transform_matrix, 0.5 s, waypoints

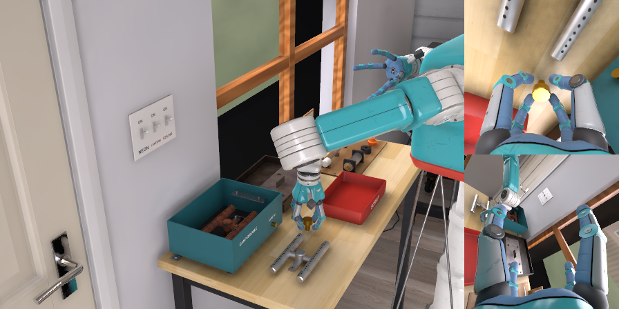R 341 -11 349, 34 94 -7, 94 -33 9, 126, tips 0 -73 123, 72 0 123, 0 72 123, -72 0 123. L 326 319 24, 0 0 -100, 9 100 1, 36, tips 0 25 123, 25 0 123, 0 -25 123, -25 0 123. Base. Camera -396 1367 824, 62 -66 -42, -74 -67 -4
right matrix: -0.063 0.939 0.339 0.341 0.097 -0.332 0.938 -0.011 0.993 0.092 -0.070 0.349; gripper: 0.126; thumb: 0.000 -0.073 0.123; index: 0.072 0.000 0.123; middle: 0.000 0.072 0.123; ring: -0.072 0.000 0.123
left matrix: -0.996 0.089 0.001 0.326 0.089 0.996 0.005 0.319 -0.001 0.005 -1.000 0.024; gripper: 0.036; thumb: 0.000 0.025 0.123; index: 0.025 0.000 0.123; middle: 0.000 -0.025 0.123; ring: -0.025 0.000 0.123
base: 0.000 0.000 0.000

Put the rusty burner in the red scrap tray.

right matrix: -0.063 0.939 0.339 0.341 0.097 -0.332 0.938 -0.010 0.993 0.092 -0.070 0.349
left matrix: -0.990 0.141 0.003 0.326 0.141 0.990 0.013 0.319 -0.001 0.013 -1.000 0.049; gripper: 0.038; thumb: 0.000 0.026 0.123; index: 0.026 0.000 0.123; middle: 0.000 -0.026 0.123
base: 0.001 0.000 0.000
